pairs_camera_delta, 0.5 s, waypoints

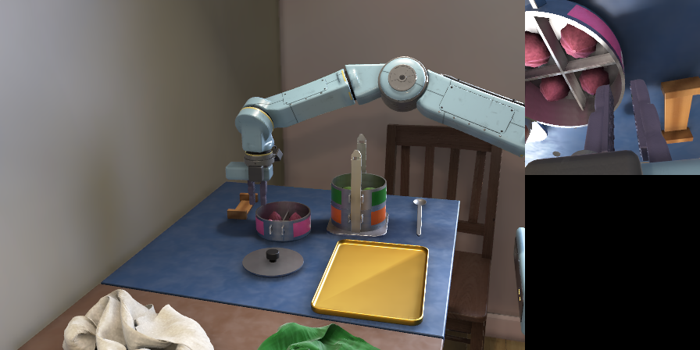R -3 58 1366, 4 95 31, -97 -3 24, 15. Camera 566, -4 -95 -32

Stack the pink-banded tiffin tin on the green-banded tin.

position x=-4 y=+9 z=+0 rotation rx=+0.0 ry=+0.0 rz=+0.2
